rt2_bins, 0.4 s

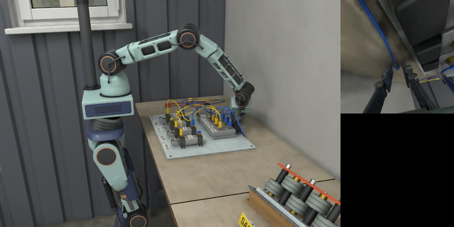R 645 14 875, 19 68 -71, -96 27 0, 28. Base. Camera -3 -1430 1454, 19 92 -33, 98 -21 -3

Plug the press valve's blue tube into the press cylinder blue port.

0 128 128 128 128 130 128 255 128 128 128
